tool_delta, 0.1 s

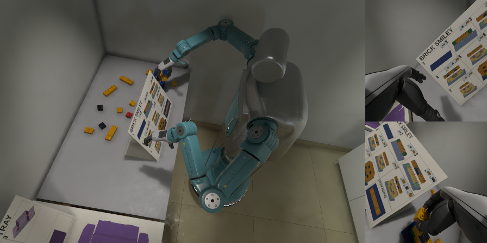R 2 1053 1011, 0 100 0, -96 0 -26, 27, tips 14 26 124, 20 67 125, 4 67 125. L 1 989 517, 1 100 0, 99 0 -16, 96, tips 15 12 123, 21 -106 124, 4 -106 125. Base. Camera 1232, 9 83 55, 99 -11 0

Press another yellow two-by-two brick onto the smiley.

R450509517499499509485t501515496i501491498m500495498 L500500500 B500500500
